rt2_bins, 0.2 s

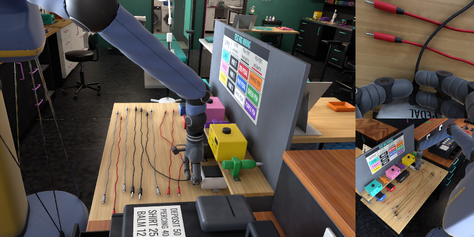R 685 -655 819, 3 0 -100, 14 99 0, 3, tips 0 -14 159, 15 10 161, -15 13 161. Base. Camera 305 -1469 1501, 32 85 -43, 94 -33 5

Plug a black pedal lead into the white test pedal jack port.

0 132 127 128 128 128 128 255 128 128 128 128 128 128 128 128 128 128 128 128
